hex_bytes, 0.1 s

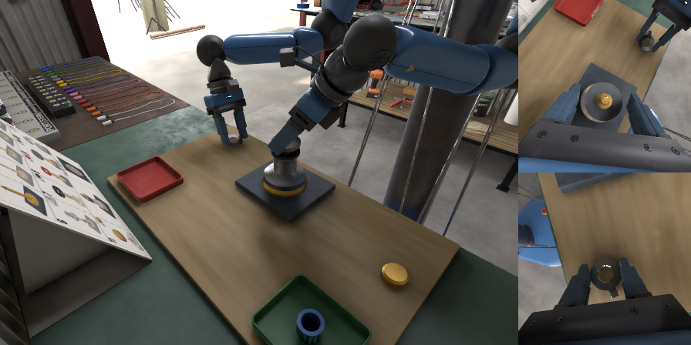R -78 402 704, 20 93 -30, -79 -3 -62, 47. L 45 294 514, -51 82 26, 46 0 89, 76. Base. Camera 441, -2 60 80, 100 3 0

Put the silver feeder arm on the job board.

7FB80180B80080080095C800800800800800800321800800800
